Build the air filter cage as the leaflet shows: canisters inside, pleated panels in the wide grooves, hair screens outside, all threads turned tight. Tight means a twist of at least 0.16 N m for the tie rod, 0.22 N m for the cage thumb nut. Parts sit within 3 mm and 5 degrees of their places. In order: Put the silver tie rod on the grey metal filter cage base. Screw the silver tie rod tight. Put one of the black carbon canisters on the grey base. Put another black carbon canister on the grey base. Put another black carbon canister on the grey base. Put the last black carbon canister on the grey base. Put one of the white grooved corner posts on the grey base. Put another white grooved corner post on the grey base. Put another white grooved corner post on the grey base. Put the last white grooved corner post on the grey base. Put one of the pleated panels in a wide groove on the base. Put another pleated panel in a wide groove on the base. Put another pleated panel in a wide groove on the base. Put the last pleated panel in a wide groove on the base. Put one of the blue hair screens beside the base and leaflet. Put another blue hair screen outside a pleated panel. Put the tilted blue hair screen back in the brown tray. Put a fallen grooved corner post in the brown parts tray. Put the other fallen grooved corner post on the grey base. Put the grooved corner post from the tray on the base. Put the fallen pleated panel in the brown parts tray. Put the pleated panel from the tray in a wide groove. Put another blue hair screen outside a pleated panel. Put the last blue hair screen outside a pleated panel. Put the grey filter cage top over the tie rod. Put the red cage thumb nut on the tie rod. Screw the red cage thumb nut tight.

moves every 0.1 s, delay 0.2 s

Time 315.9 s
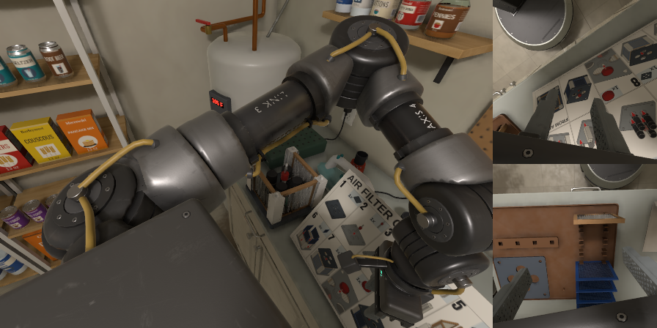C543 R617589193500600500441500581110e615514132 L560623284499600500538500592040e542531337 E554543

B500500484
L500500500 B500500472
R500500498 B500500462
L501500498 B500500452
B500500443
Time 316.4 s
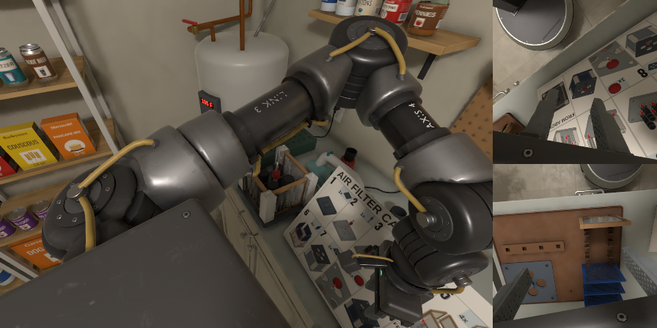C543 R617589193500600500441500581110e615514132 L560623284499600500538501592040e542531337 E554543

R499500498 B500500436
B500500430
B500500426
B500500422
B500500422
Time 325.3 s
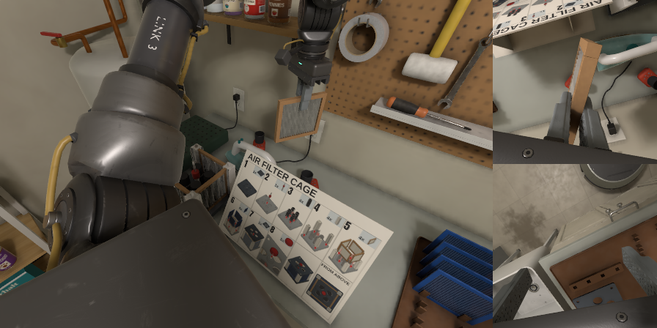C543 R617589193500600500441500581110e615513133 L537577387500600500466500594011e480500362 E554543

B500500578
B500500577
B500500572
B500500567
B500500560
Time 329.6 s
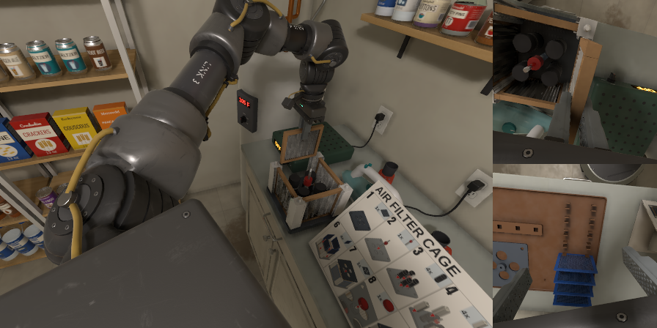C543 R617589193500600500441500581110e615514132 L547613402500600500470500595011e496526370 E554543

L500503500
L500503500
L500503500
L500504500
hold
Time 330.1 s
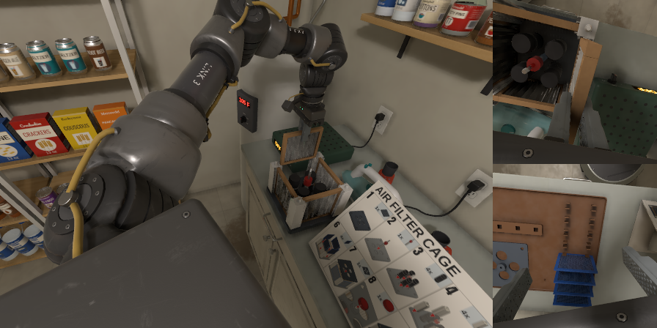C543 R617589193500600500441500581110e615514132 L547615402500600500470500595011e496527371 E554543

hold
hold
L500512500
L500524500e499520505
L499534500
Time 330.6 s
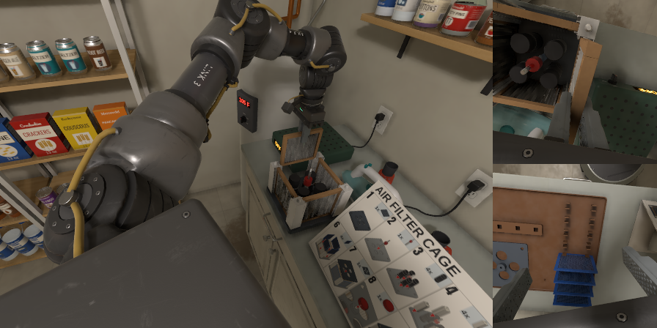C543 R617589193500600500441500581110e615514132 L547616402500600500470500595011e496529371 E554543

L500538501
L500541500e502531505
L500540499
L499536500
L500531500
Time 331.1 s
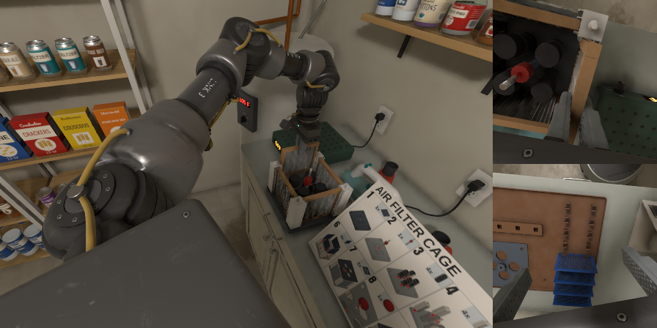C543 R617589193500600500441500581110e615514132 L547634402500600500470500595011e498544373 E554543

L500521500
L500512500
L500505500
hold
hold
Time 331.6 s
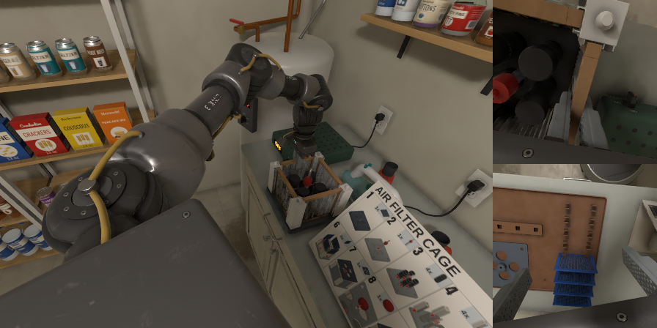C543 R617589193500600500441500581110e615514132 L547646402500600500470500595011e499550373 E554543

hold
L500501500500500500515
hold
hold
L500499500
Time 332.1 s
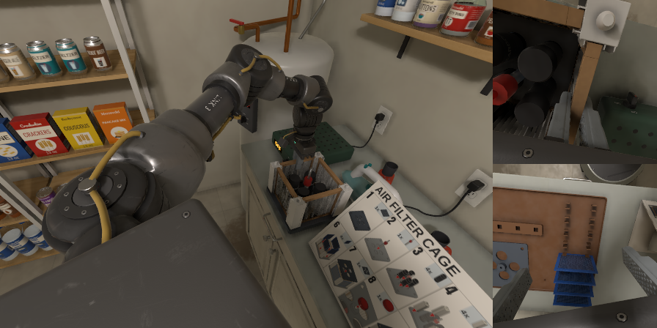C543 R617589193500600500441500581110e615514132 L547646402500600500470500595019e499550374 E554543

L500497500
L500487500
L500475499
L500459499
L500446498500501500518e493464498
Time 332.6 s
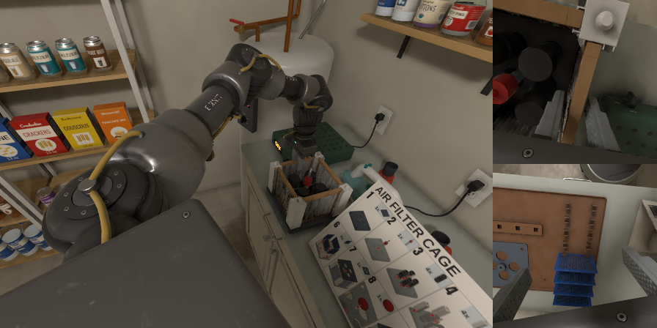C543 R617589193500600500441500581110e615514132 L547643402500600500470500595026e498547374 E554543

L503439494500503500500
L507439487500505500500
L513445476500506500500
L519452467500506501500e509463486
L524464458500506501500e514467484
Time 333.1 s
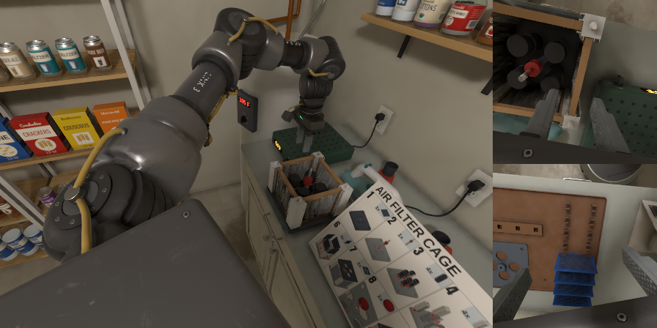C543 R617589193500600500441500581110e615513132 L549615399501600500474500597044e495529372 E554543

L528474451499507501500e517477485
L530486446499507500500e520481484
L531493445500507500500e524483482
L530498445500507500500
L531499445499506500500
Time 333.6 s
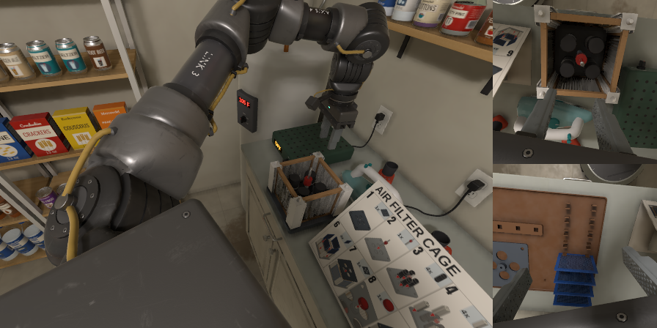C543 R617589193500600500441500581110e615513133 L562601375500600500486500599044e504516363 E554543

L531500445499506500500
L531500445499507500500e533498477
L531501444500507500500e534497473
L531500444500507500500e535498471
L531500444500507500500e535501469
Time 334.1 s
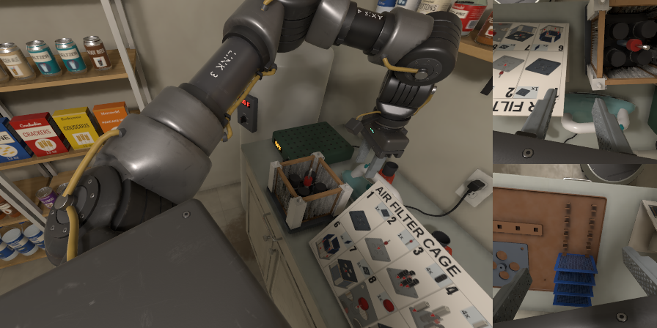C543 R617589193500600500441500581110e615513132 L578601347500600500497500600044e521515352 E554543

L531500446499506500500e534501466
L530500448499506500500
L528500451500507499500
L521500462500506499500
L514500474
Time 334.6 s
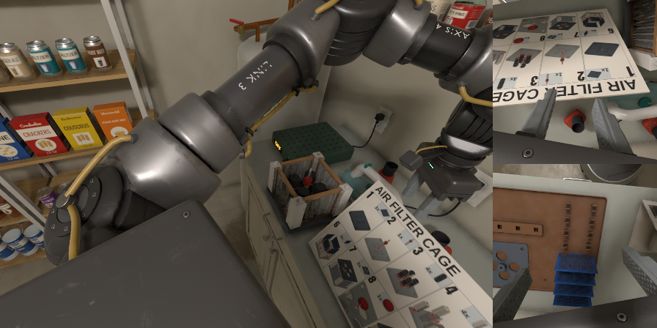C543 R617589193500600500441500581110e615514132 L594601319500600500509500600044e538516335 E554543

L506499488500501500500
L501500497500501500500
hold
hold
hold
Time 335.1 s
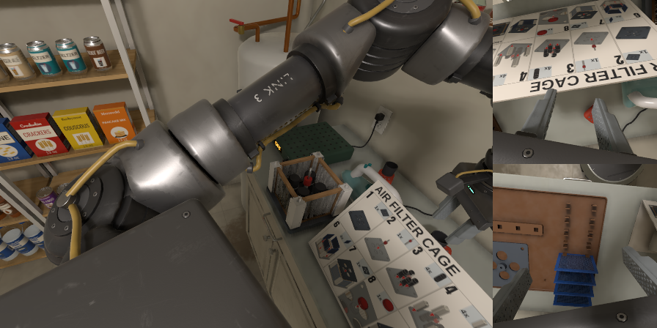C543 R617589193500600500441500581110e615514133 L599601310500600500514500599044e542516329 E554543

B500500498
B500500493
B500500484
B500500474
R500500498 B500500465
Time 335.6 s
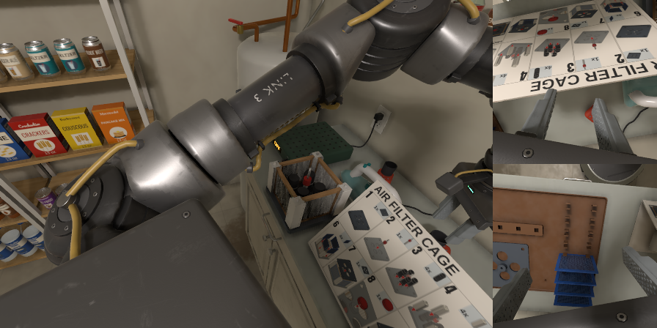C543 R617589193500600500441500581110e614514131 L599601310500600500514500599044e543516329 E554543

L501499498 B500500458
B500500451
B500500445
R499500499 L500500499 B500500438
B500500433
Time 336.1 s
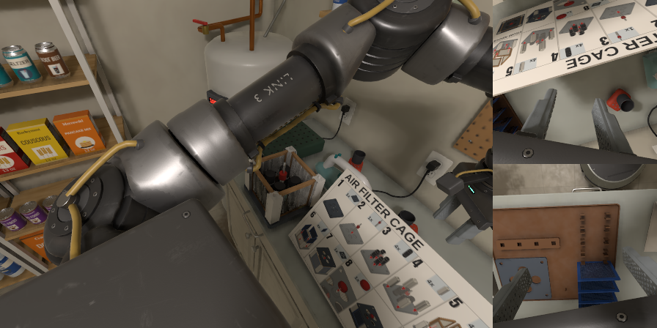C543 R617589193500600500441500581110e613514129 L599601310500600500514500599044e544516328 E554543

B500500427
B500500425
B500500422
B500500419
B500500418
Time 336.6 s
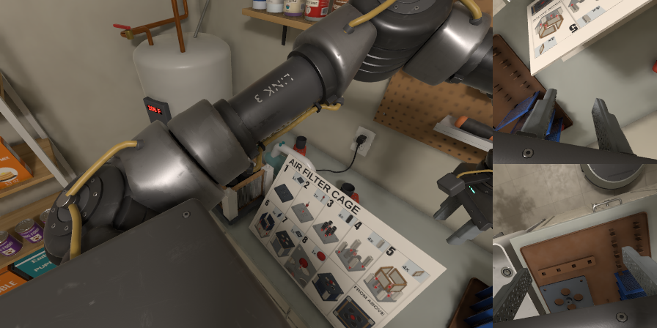C543 R617589193500600500441500581110e612514128 L599601310500600500514500599044e545516327 E554543

B500500417
B500500419
B500500420
B500500423
B500500426
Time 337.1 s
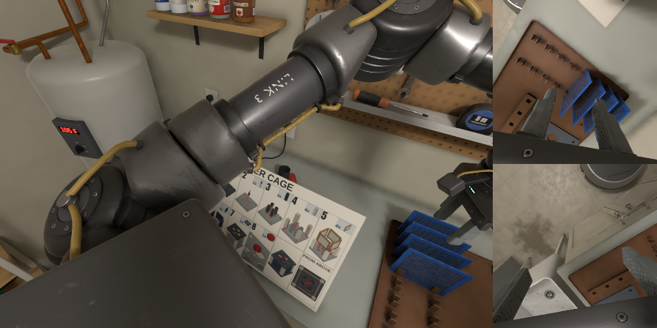C543 R617589193500600500441500581110e612514128 L599601310500600500514500599044e545516327 E554543

B500500431
B500500437
B500500444
L499500501 B500500450
B500500457
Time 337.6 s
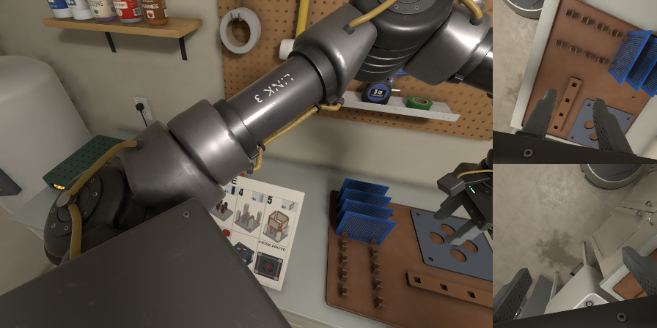C543 R617589193500600500441500581110e613514130 L599601310500600500514500599044e544516328 E554543

R499499502 B500500465
L499500501 B500500473
L499500502 B500500482
R500500501 B500500491
R500500502 L499500502
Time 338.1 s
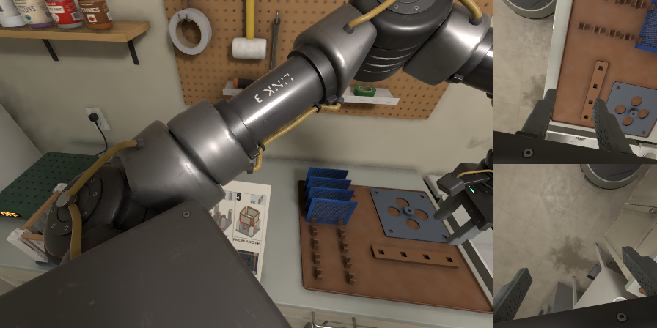C543 R617589193500600500441500581110e615514132 L599601310500600500514500599044e542516329 E554543

hold
hold
hold
hold
L497505490505500499460e503496492
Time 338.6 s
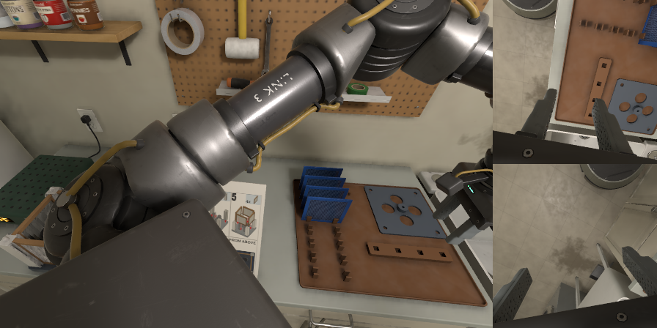C543 R617589193500600500441500581110e615514132 L599601310500600500514500599044e542516329 E554543

L493512481510499499460e507493481
L489523470516498498460e516498467
L488532466520497498470e523508456
L491545476519498498500e527524458
L496556492515498498500e525536468
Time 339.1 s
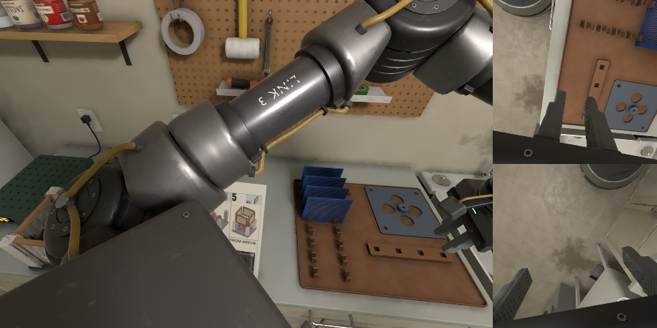C543 R617589193500600500441500581110e615514132 L596608302502599516512484598009e548516317 E554543

L499562505509499499500e519546487
L500564511
L500563512
L500563510e506555506
Re500500499 L501562509e502560509
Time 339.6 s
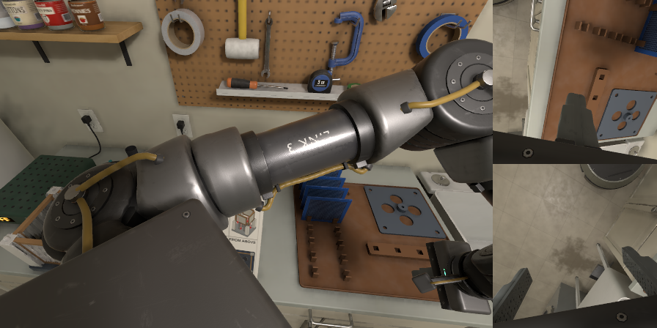C543 R617589193500600500441500581110e615514132 L594637300503594535509465593000e557539310 E554543

L501561510e498560508
L501554512e494553508
L501543514e493544507
L500529511e494530505
L499518505e496518502
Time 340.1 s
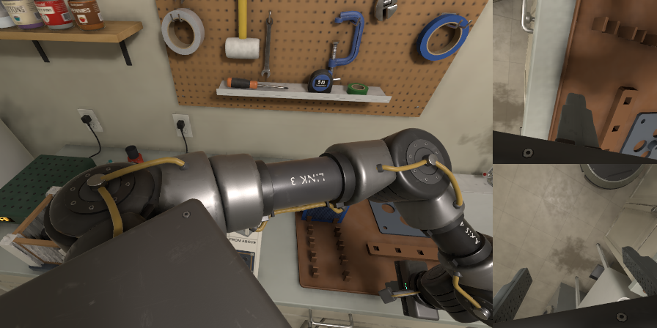C543 R617589193500600500441500581110e615514133 L595666305503594534509466593000e556567313 E554543

L500508500e498509500
hold
hold
hold
hold
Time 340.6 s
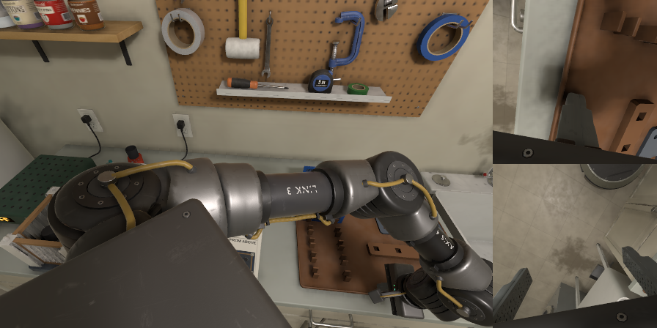C543 R617589193500600500441500581110e615514133 L595673307503594534509465593000e555572313 E554543

hold
hold
hold
hold
L501500500
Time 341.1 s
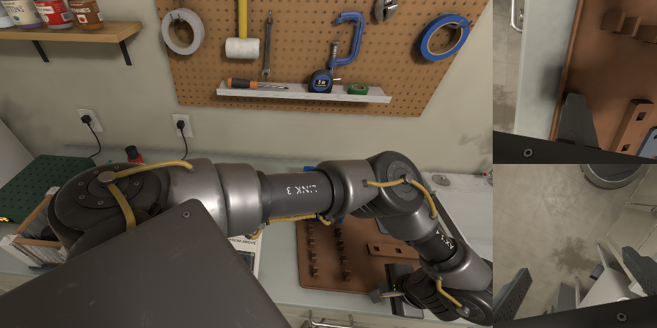C543 R617589193500600500441500581110e615514132 L595673307503594534509466593000e555572313 E554543

hold
hold
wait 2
L499502500
L499503500
L500504500
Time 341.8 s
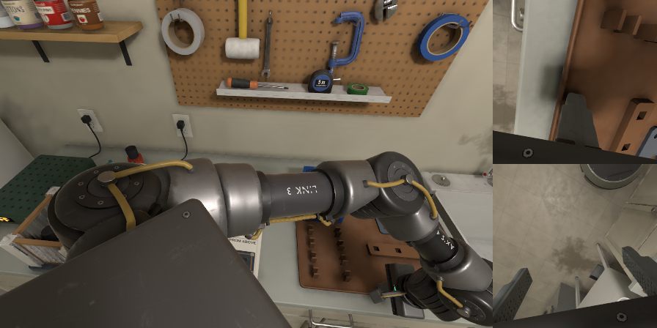C543 R617589193500600500441500581110e615514132 L595673307503594534509465593000e555572313 E554543

hold
L500500500
hold
hold
hold
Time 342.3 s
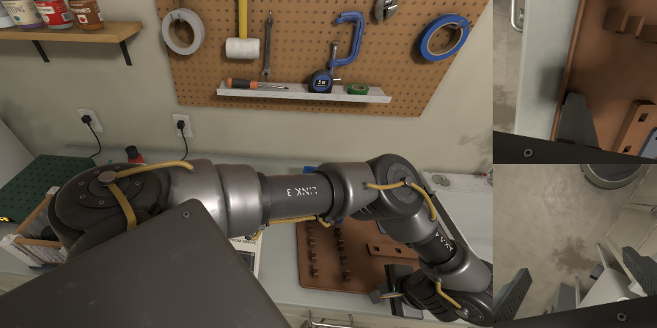C543 R617589193500600500441500581110e615514132 L595674307503594534509465593000e555573312 E554543

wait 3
L500500498
L500500496
L500500494
L499500494
L499500493
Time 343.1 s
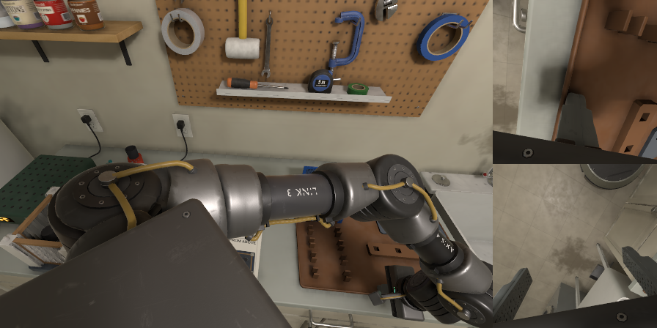C543 R617589193500600500441500581110e615514132 L595674306503594535509465593000e555573311 E554543

L499500493
L499500493
L499500494
L499500493
L499500493
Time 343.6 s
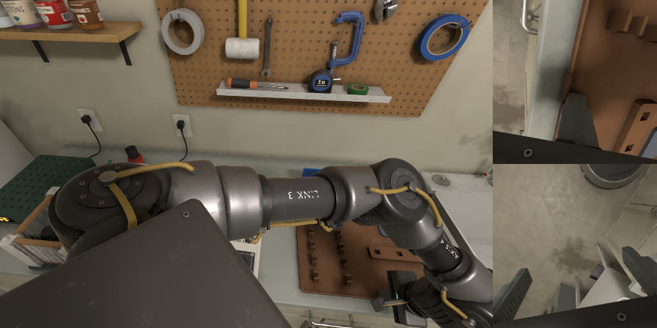C543 R617589193500600500441500581110e615514132 L595674303503594535509465593000e556573310 E554543

L499501493
L499501494
L499501494
L499501494
hold
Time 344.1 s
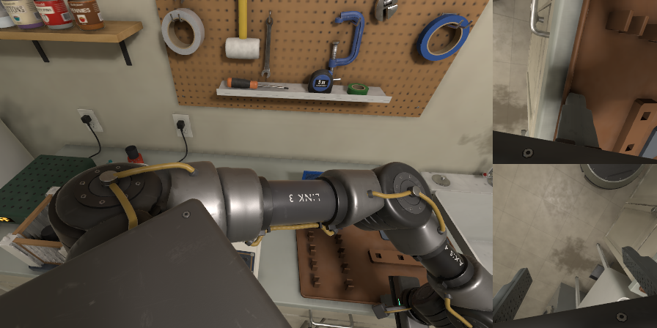C543 R617589193500600500441500581110e615514132 L595674300503594535509465593000e556573308 E554543

hold
hold
hold
hold
L500493500
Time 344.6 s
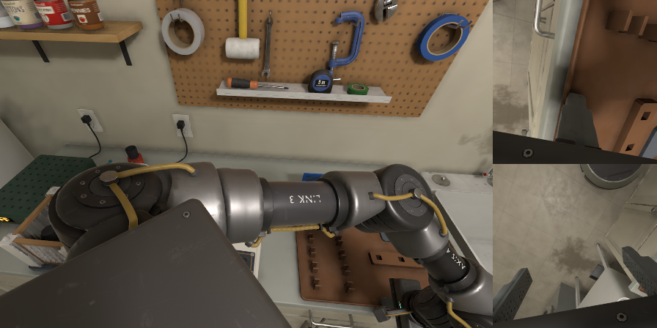C543 R617589193500600500441500581110e615514132 L595674299503594535509465593000e556574307 E554543

L500484500
L499473497
L499464492
L498452486e505458498
Re500500499 L498443483e506447494
L498440483499500500500e503437491
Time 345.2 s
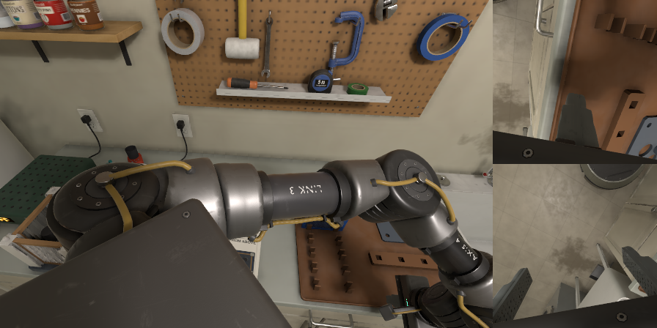C543 R617589193500600500441500581110e615514132 L594662296503594534509466594000e558562309 E554543

L498442487497500501500e498437494
L499447501492500502500e490448516
L499455518486500502540e480462544
L500467536481499502540e472475562
L501477545480499502540
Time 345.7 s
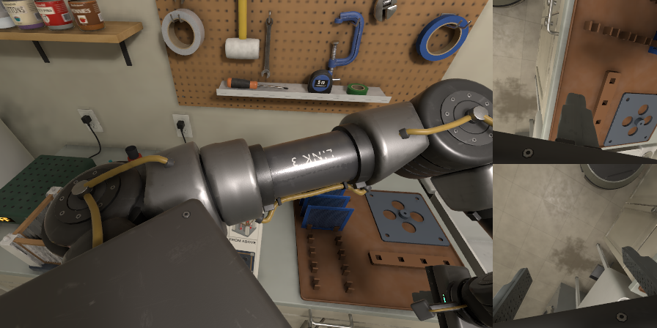C543 R617589193500600500441500581110e615514133 L594633292503596527510473596000e555535315 E554543

L501485539483500502540
L501490525488500501540
L500495510494500501540
L501498502498500500528
hold
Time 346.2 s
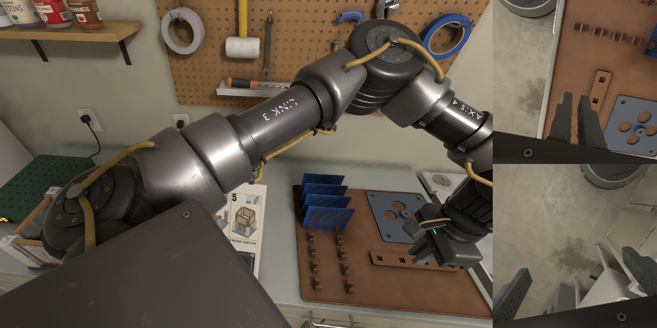C543 R617589193500600500441500581110e615514132 L594624308500600500510500600023e544531334 E554543

L500500501
hold
hold
hold
hold
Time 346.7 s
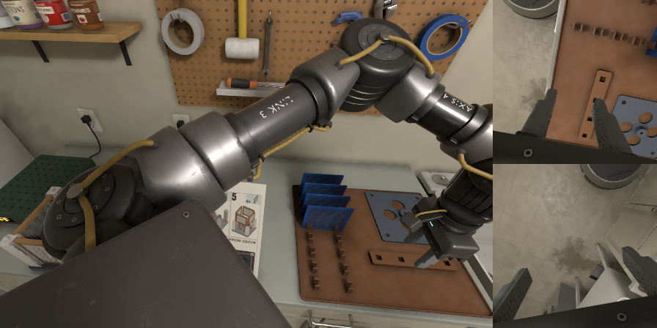C543 R617589193500600500441500581110e615514132 L594623308500600499510501600044e543531335 E554543

hold
hold
L491500509500500500496
L482500519
L471500531
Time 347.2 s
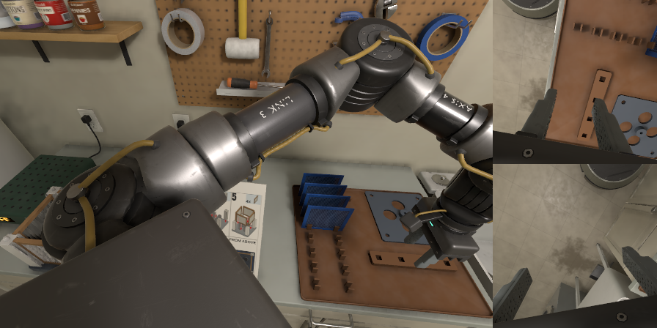C543 R617589193500600500441500581110e615514133 L594623309500600500510500600044e542531337 E554543

L463500539
L458500545e461494539
L457499546
L456499546
L456500545
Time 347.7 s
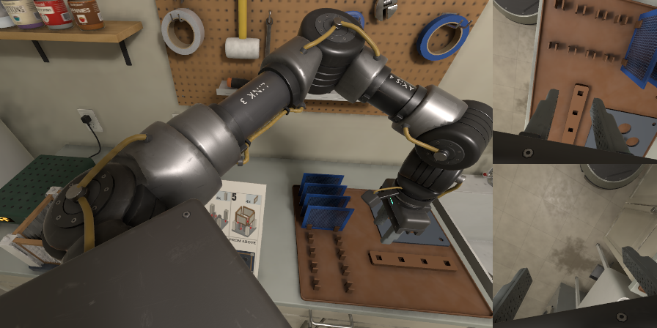C543 R617589193500600500441500581110e615514132 L578624326501600500510500600040e525529355 E554543

L458500543501499501500e455497527
L462500540e459496521
L471500530
L480500521
L491499510
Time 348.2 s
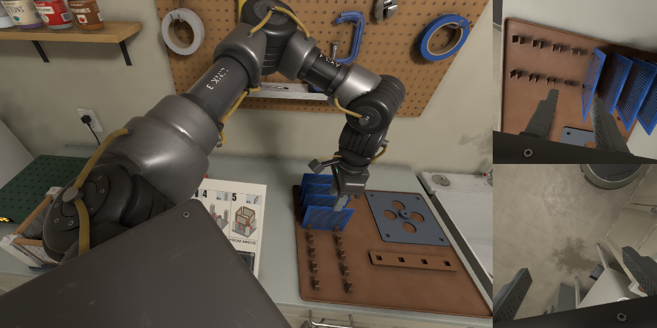C543 R617589193500600500441500581110e615514132 L557624348500600500509500600040e504529368 E554543

hold
L500500500
hold
hold
hold
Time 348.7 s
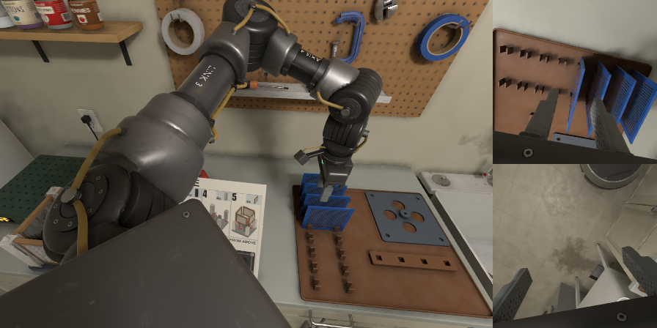C543 R617589193500600500441500581110e615514133 L553623352500600500509500600040e500529370 E554543

L507506502500500500486
L515514503
L525524505500501500500
L531531506
L525536505
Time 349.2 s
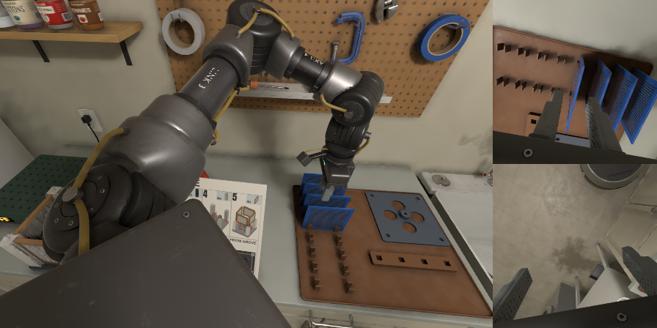C543 R617589193500600500441500581110e616514132 L557627353500600500509500600026e506533368 E554543

L514536503
L505529502500500499500e510518497
L501519501
L500509500
hold
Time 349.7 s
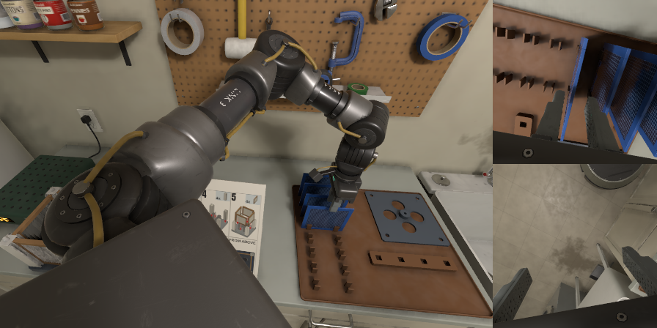C543 R617589193500600500441500581110e615514132 L566643355500600500510500600026e514543366 E554543

hold
L500500500500500500474
hold
hold
hold
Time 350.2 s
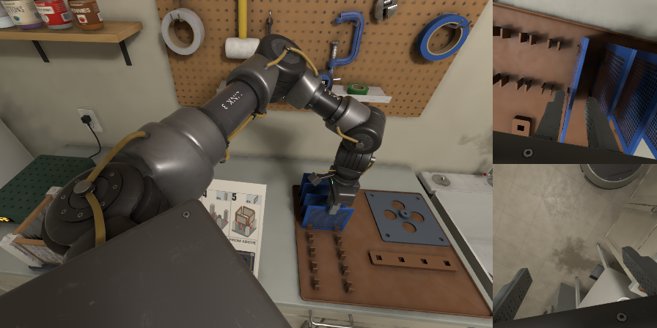C543 R617589193500600500441500581110e615514132 L566645355500600500510500600014e514544366 E554543

hold
hold
L500489500
L500477500
L500462500
